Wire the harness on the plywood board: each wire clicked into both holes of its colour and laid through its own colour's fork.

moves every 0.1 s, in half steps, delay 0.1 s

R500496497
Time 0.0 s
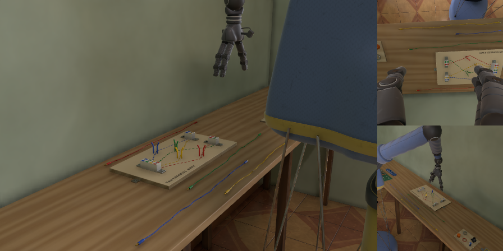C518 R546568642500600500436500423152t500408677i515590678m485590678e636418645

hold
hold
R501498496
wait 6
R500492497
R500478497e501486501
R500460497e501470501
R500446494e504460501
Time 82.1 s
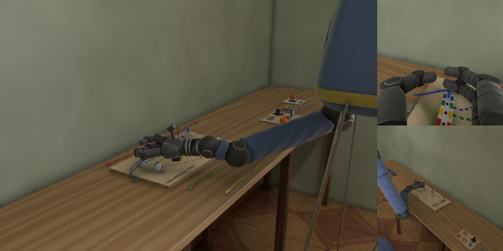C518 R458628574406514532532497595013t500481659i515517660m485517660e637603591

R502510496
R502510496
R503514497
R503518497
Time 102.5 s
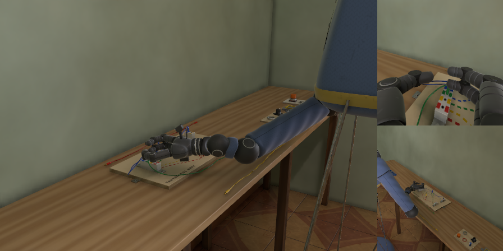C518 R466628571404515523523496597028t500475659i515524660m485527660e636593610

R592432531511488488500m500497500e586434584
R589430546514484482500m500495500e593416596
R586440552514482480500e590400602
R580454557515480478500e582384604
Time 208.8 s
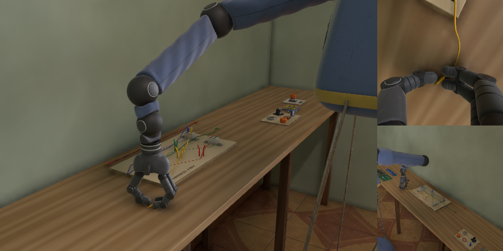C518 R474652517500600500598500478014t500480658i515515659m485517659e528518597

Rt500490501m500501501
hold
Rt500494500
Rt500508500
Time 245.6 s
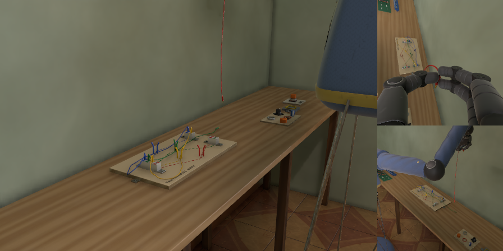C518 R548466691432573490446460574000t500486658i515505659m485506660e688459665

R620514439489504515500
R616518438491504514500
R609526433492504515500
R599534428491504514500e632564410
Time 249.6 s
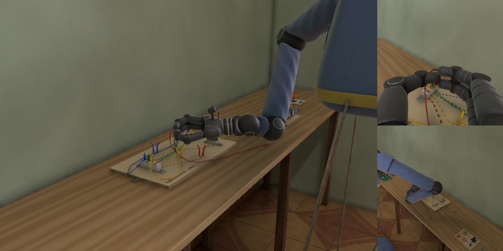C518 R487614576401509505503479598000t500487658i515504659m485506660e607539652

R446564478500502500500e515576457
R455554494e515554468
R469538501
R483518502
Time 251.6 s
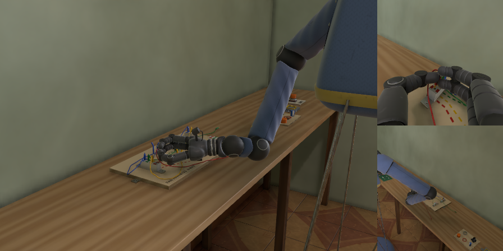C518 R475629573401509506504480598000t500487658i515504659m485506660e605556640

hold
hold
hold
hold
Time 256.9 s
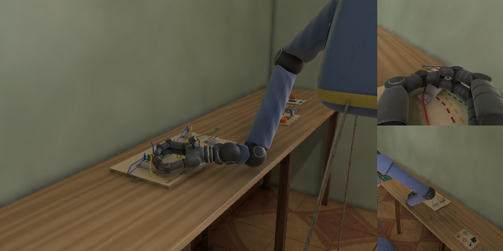C518 R472636573401508507504468595000t500488659i515506660m485506660e602559637

hold
hold
hold
R504508496t500501498i500498499m500497498e496500498
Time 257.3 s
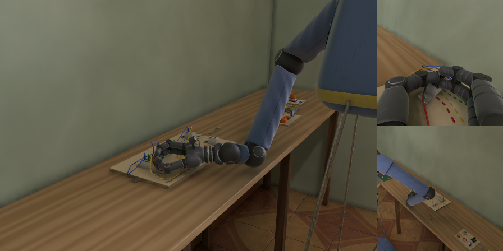C518 R472636573401508507504468595000t500488659i515507660m485507660e602560637

R504502496t500498499i500503500m500502499
R503500495t500495500i500509500m500508500
R507500496497500500500t500494500i500510500m500510500
R523492496485502498500i500510501m500510500
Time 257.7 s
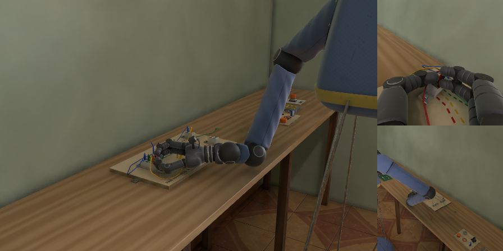C518 R472636573401509506503468595003t500485658i515510659m485511660e602559637

R537482497470504497500i500510502m500505500
R527462495462504496500i500506501e530478527
R503446492462504496500i500501500e513470526
R472458487475502498500i500498500e489478512
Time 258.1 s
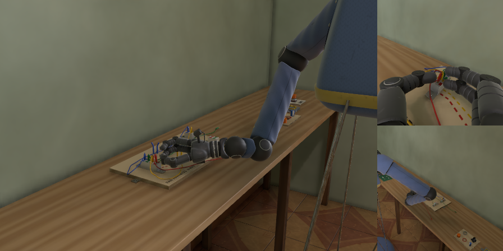C518 R477631572401513507505489599014t500481658i515519660m485517660e607557641

R456482480i500498500e473494494
R458494471e468506482
R475498466e476512482
R492500473m500499500
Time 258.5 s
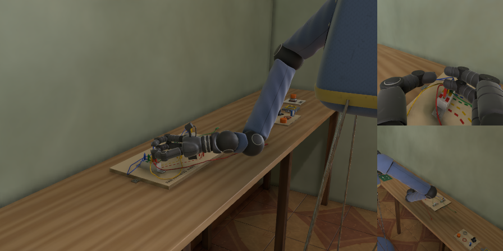C518 R469627568401514506506497600014t500481658i515517660m485518660e603555640

R499498487
hold
Rm500497499
Rm500497499
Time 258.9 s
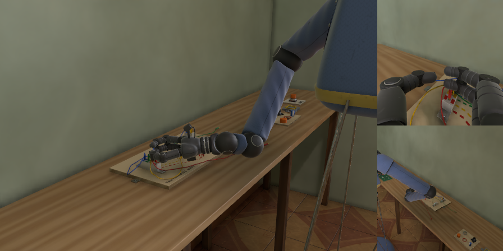C518 R469627566401514506506497600014t500481658i515517660m485518661e601557639

R499500499
R496500498m500497499
R496502498
R499504499
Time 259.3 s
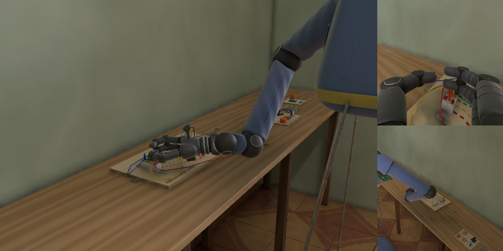C518 R468628566401514506506496600013t500481658i515517660m485517660e601557639

R500506497
R501506499
R504506499
R506508498
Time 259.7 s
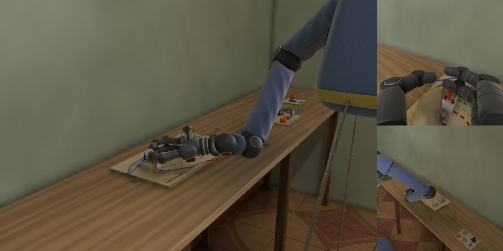C518 R468628566401514506506496600013t500481658i515517660m485515659e601557638

R507510499m500501501
R507510499m500502501
R507512499
R507514499m500503501
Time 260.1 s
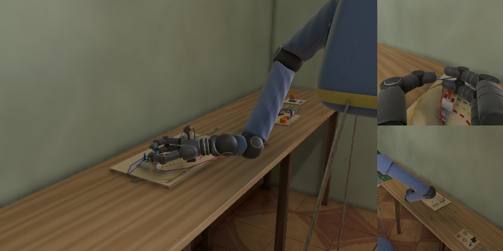C518 R469629566401514506506496600012t500481658i515517660m485515659e601557638

R506516500
R507516502m500504502
hold
Rm500505502
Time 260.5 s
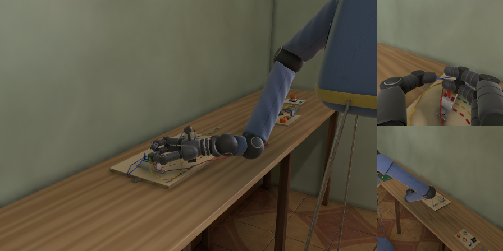C518 R469629566401514506506496600012t500481658i515517660m485515659e602558638

R504514499m500505502
hold
Rm500503502
hold
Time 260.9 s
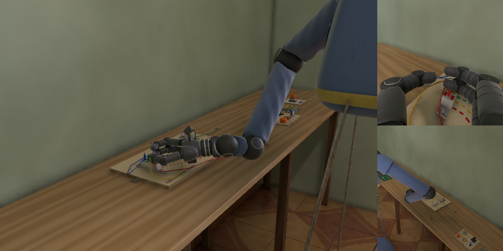C518 R470630566401514506506496600014t500481658i515517660m485518660e602558638

R504512499
R504516499e499504496
R504518499m500501501e498504494
R504522499
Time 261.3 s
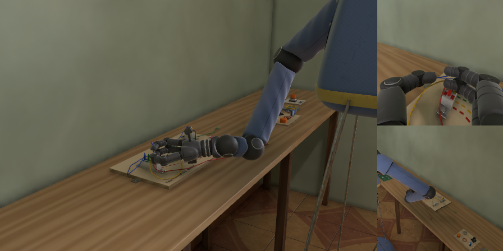C518 R470630566401514506506496600014t500481658i515517660m485518660e602558638

R504526499
R506528498
hold
R507528499m500500502
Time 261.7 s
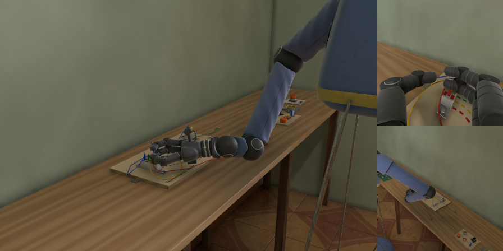C518 R469630566401514507506495600014t500481658i515517660m485518660e601558637

hold
hold
R506508498t500496500i500505500m500506502
R511488498t500493500i500507500m500510501e511496509
R534476499i500507500m500511501e523490517
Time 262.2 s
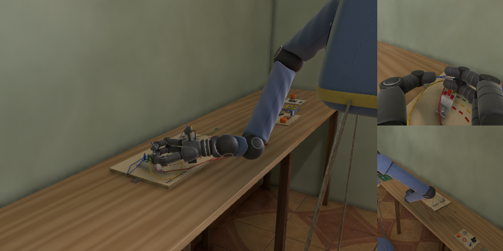C518 R470630566401515507506494600017t500479658i515519660m485518661e601558638

R564466502496500501500m500510500e544484528
R586448515502496496500m500505500e563454553
R590434530505490490500m500499499e573420574
R592430544508486485500m500496499e584390586
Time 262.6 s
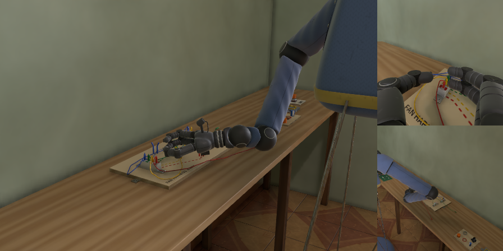C518 R483622569402518505504494600030t500474658i515525660m485529661e609553644

R593438551510484481500e595374587
R594454561510482478500e606362580
R595470568512480474500e612354569
R593484572513480472500e614356557
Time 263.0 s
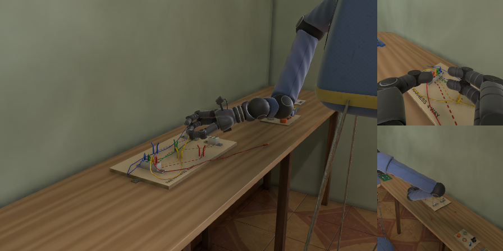C518 R503612580405532496492488599028t500474658i515525660m485525660e628529661

R589492573513480470500e612362542
R582498569512480468500e615380527
R577498566512480468500e631412509
R575498567512480465500e632430498
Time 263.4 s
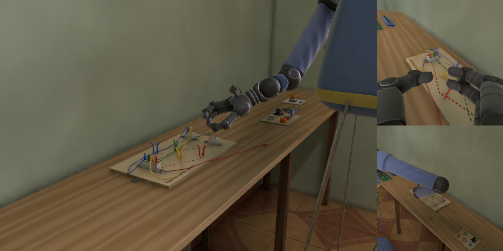C518 R521611595415551488476483595028t500474658i515525660m485525660e651503670

R581500570514480461500
R583500573517480459500
R586502579518480454500
R587502580519480452500
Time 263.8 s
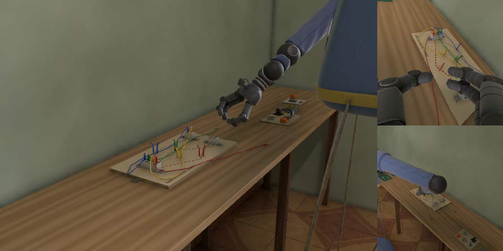C518 R539612610433572483459482589028t500474658i515525660m485525660e674489669

R589502582520480450500e527470495
R590504581520480450500e511484498
R591508582520482453500e496484501
R591508582521484455500e481486503
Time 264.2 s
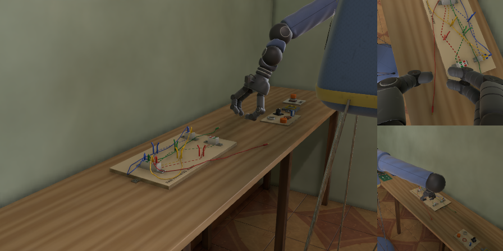C518 R558613627461591487441487580028t500474658i515525660m485525660e682482668

R590506581518484457500e484484506
R589508579517486461500e483486505
R586508576516488467500
R579508569513490472500
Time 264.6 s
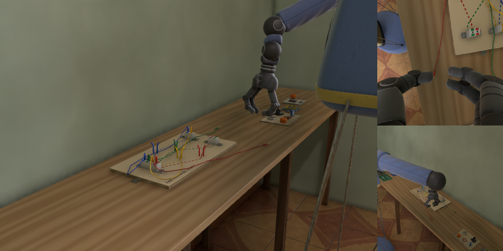C518 R578616644488599495431495572028t500474658i515525660m485525660e681479668

R562506552508492479500
R542504535506496486500
R519500515
R507498505
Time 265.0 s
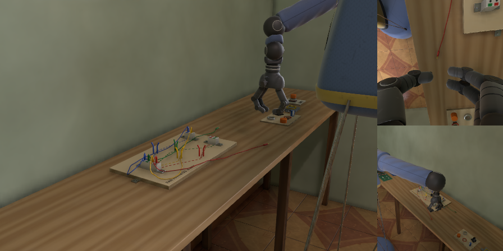C518 R589618654499600499427500569028t500474658i515525660m485525660e683479668

hold
hold
R494524487
R487552477500498500500e458512510
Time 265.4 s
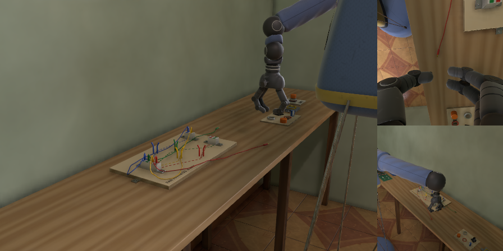C518 R589618654500600500427500569028t500474658i515525660m485525660e683479668

R478578466500496500500e435520514
R475590463501496501500
R478590463501496501500
R482578468
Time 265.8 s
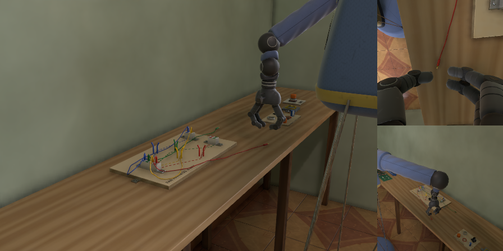C518 R585636647501600500426500567028t500474658i515525660m485525660e670483670

R489562478
R495548488e487538498
R499540496e496538496
R502538496e492530497
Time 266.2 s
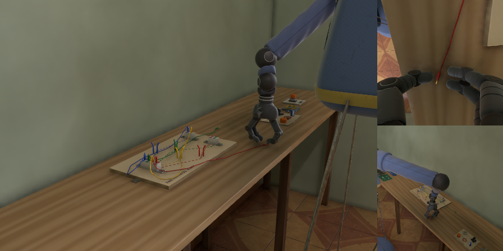C518 R583649644500600500425500566028t500474658i515525660m485525660e661491671

R500522497
R500506497500498500500t500500501
Rt500500501i500500501m500500501
R502506496500500500500t500503499i500498500m500498500
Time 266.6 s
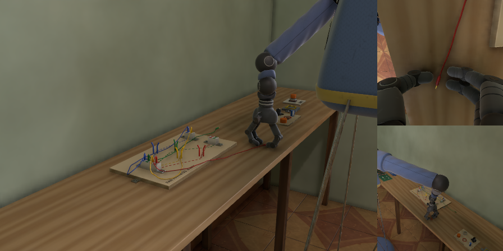C518 R582652644500600500425500566027t500474658i515524659m485524659e660494671

Rt500505498i500496499m500496499
R503504497t500505499
Ri500497500m500497500
R504500496
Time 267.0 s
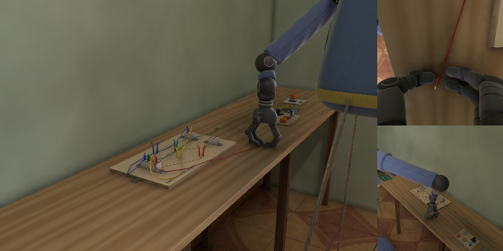C518 R582652644500600500425499566020t500479656i515521658m485521657e660495671

Ri500498501m500498501
Rt500501501
Ri500498501m500498501
Rt500502501
Rt500502500i500498500m500498500
Rt500502500i500498500m500498500
Rt500502500i500498500
hold
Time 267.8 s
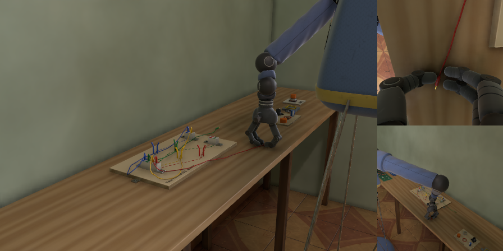C518 R582652644500600500425499566012t500482656i515517658m485517658e660494671

Ri500498501m500498501
hold
Rt500501501m500498501
Rt500502500i500498500
R504500496m500498500
R504494496t500502500i500498500
R503484497t500502500m500498500
R500472497i500498500
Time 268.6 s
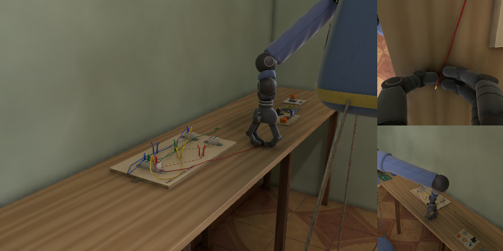C518 R582652644500600500425500566007t500485656i515514658m485514658e661494671

R500464497t500502500m500498500
R500454497t500501502i500499502m500500502
R500450497t500503502i500498502m500498502
R500464497t500503502i500497502m500497502
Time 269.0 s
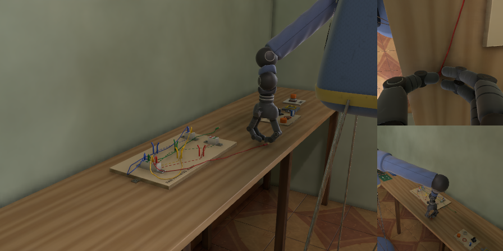C518 R583645644500600500425500566003t500487657i515512658m485512658e664492671

Rt500504501i500496501m500496501
Rt500503500i500495500m500495500
Rt500501499i500499499m500499499
R500486497
